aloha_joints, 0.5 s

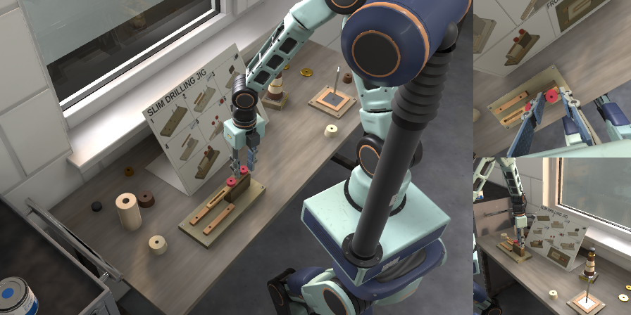R joints 2 28 35 129 -32 31 -125, 351 180 107, 0 0 -100, 6 -100 0, 37. Torso joints 343. Base. Camera -426 661 1135, 59 -35 -73, -51 -86 0
[0.027, 0.497, 0.613, 2.248, -0.560, 0.547, -2.184, 0.27, 0.343, 0.000, 0.000, 0.000]

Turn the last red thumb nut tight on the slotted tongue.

[0.072, 0.511, 0.664, 2.250, -0.610, 0.558, -2.456, 0.14, 0.344, 0.000, 0.000, 0.000]
